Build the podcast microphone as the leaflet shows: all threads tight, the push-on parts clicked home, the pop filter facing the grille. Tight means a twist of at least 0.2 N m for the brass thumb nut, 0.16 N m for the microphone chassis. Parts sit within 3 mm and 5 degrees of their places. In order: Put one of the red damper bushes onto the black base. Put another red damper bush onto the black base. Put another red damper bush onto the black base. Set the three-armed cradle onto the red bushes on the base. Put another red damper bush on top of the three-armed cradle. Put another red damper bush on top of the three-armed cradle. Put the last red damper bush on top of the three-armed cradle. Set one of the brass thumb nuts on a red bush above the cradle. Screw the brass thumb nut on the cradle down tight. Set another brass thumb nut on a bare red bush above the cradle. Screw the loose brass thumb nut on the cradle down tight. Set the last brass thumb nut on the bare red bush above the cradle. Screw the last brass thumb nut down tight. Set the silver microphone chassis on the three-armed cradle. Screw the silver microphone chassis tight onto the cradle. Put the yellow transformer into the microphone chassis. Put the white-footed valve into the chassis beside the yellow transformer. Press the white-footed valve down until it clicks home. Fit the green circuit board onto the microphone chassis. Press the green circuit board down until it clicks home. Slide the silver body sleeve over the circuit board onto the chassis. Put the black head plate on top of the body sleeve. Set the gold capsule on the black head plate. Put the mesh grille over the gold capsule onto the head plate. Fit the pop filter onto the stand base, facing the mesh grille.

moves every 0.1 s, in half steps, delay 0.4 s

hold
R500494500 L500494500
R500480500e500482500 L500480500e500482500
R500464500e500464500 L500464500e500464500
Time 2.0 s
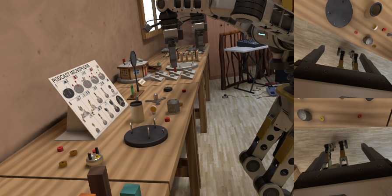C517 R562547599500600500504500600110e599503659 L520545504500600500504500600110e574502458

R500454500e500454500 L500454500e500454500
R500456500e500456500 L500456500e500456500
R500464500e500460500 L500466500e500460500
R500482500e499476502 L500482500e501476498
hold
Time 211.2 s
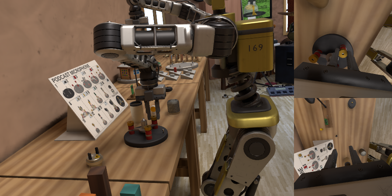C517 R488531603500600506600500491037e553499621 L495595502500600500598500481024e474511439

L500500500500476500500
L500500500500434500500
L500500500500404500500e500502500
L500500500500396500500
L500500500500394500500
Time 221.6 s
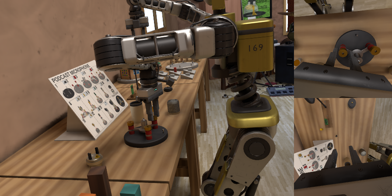C517 R488531603500600506600500491037e553499621 L495594501500600500447500415035e473520435

L500500500500438500500e500502500
L500500500500478500500
hold
L500498500500500500500
L500498500500500500482
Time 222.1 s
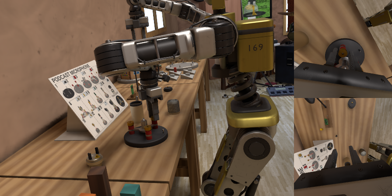C517 R488531603500600506600500491037e553498621 L495595501500600500548500412035e474524434

L500500500
hold
hold
L500500500500508500500
L500500500500542500490
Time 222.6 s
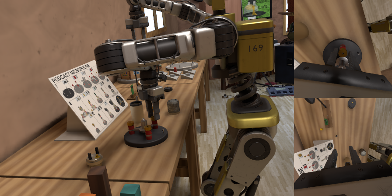C517 R488531603500600506600500491037e553499621 L495595502500600500557500418024e473523434

L500500500500580500500
L500500500500598500500
L500500500500602500500e499486504
L500500500500602500500
L500500500500602500500
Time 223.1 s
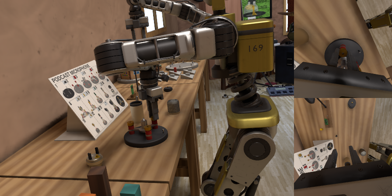C517 R488531603500600506600500491037e553499621 L495595501500600500538500408024e473523434

L500500500500602500500
L500500500500602500500e500488506
L500500500499602502500
L500500500499602502500
L500500500500602500500e499490502
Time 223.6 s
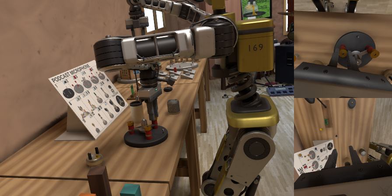C517 R488531603500600506600500491037e553499621 L495595501500600500448500415024e473521435

L500500500500602500500
L500500500500604500500
L500500500500596500500e500488506
L500500500500562500500
L500500500500526500500
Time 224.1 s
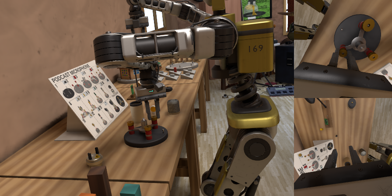C517 R488531603500600506600500491037e553499621 L495595501500600500400500492024e473518436

hold
hold
hold
hold
hold
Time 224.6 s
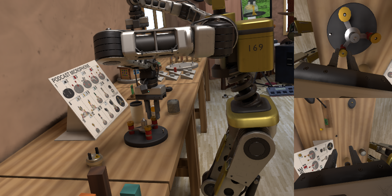C517 R488531603500600506600500491037e553499621 L495595501500600500410500544024e473516437

L502502501
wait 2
L502502501500538500500
L502502501500568500500
L500502500500554500500
L500502500500522500490
L500502500500506500490
L500502500500504500490
hold
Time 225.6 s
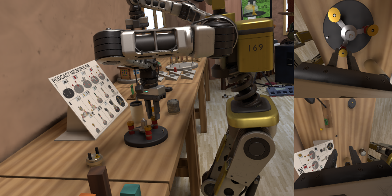C517 R488531603500600506600500491037e553499621 L495595502500600500426500567026e473516437

hold
L500502500500502500512
hold
hold
L500500500
L500486500
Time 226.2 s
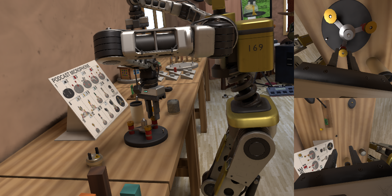C517 R488531603500600506600500491037e553499621 L495595501500600500429500571026e473516437

L499462498
L486448485500504500500
L464446465500508500500
L445458446500512500500
L434476435500512500500
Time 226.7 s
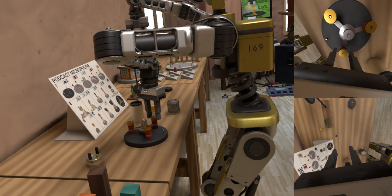C517 R488531603500600506600500491037e553499621 L495594501500600500430500571038e473515437

L429488429500512500538e531496422
L428494427498512499500e532500426
L428496427498512499500e532506434
L429498427500512500500e531508444
L429498429500514500500e531504451
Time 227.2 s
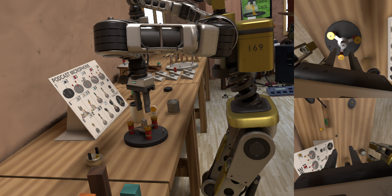C517 R488531603500600506600500491037e553499621 L485582491500600500435500576038e478510421

L427496429499514502500
L427496429499512502500
L429500429498512501500
L432512432498514499500
L437528438500514500500
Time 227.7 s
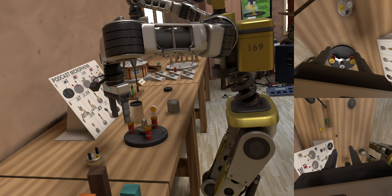C517 R488531603500600506600500491037e553499621 L465581472501600501444500583076e487511404

L453542453499510502500
L478550475
L495540494
L499520502
L499504502500500500500
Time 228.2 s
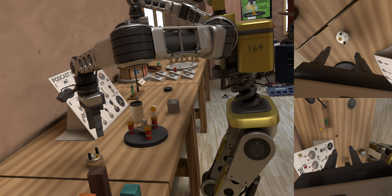C517 R488531603500600506600500491037e553499621 L448582455501600500454500589076e491514398

hold
hold
hold
L500518500e497500503
L498536499e494506507
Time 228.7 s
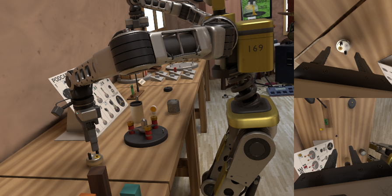C517 R488531603500600506600500491037e553499621 L444592450500600500456500590076e490517399

L498548501e491514510
L499548502e490514512
L499544502e494514507
L500538500
L499526502
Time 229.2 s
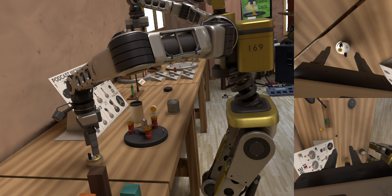C517 R488531603500600506600500491037e553498621 L444596450500600500456500590076e489517399

L499514502
L500506500
hold
hold
L500498500502500501460
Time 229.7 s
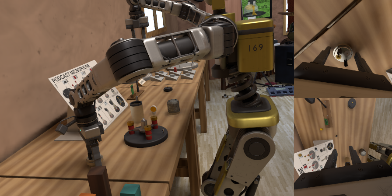C517 R488531603500600506600500491037e553499621 L443606451500600500456500590076e487521402

L500498500500500500460
L498500499500500500460
L498500501500500500490
L500500500500500500490
L500500500500500500490
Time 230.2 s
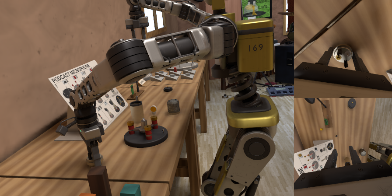C517 R488531603500600506600500491037e553499621 L444606450500600500456500590055e488522402

hold
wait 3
L503474503
L508448509500498500500
L524434526500494500500
L544434542500492500500
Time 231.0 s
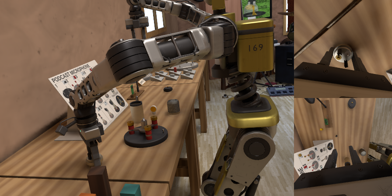C517 R488531603500600506600500491037e553499621 L443606450500600500456500590055e488522402

L557442556500492500500
L563452562500492500500e492476514
L565460565500490500500e489476518
L565462565501490498500e485478523
L566462565501490498500e481482530
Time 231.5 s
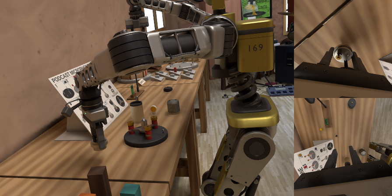C517 R488531603500600506600500491037e553499621 L449594456500600500453500588055e489517400

L566462565500492500500e479478536
L566464565500492500500e478476541
L565466565502490499500e478476546
L565478565502488499500e477480558
L562498560500490500500e475486564
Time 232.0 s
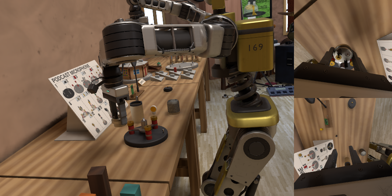C517 R488531603500600506600500491037e553498621 L468582474500600500445500584055e486511405

L541522539500494500500
L518538516
L503530503
hold
hold
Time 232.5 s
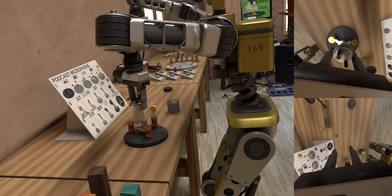C517 R488531604500600506600500491037e553499621 L484577491499600500438499579055e479506419

hold
L498512499
L498522499
L500524500
L500518500
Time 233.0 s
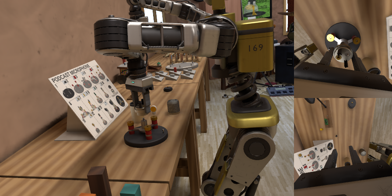C517 R488531603500600506600500491037e553499621 L485582492500600501438499578055e478508422

L500514500
L500508500
L500504500
hold
hold
